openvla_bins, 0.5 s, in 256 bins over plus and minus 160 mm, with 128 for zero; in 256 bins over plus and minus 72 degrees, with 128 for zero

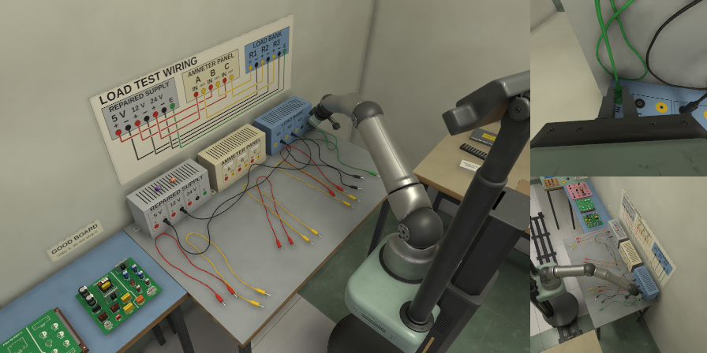R 220 -240 1760, -20 27 94, -65 68 -33, 10. Base. Camera 1868, -1 -74 -67

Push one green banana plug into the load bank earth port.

124 125 130 128 128 128 1 128 128 128
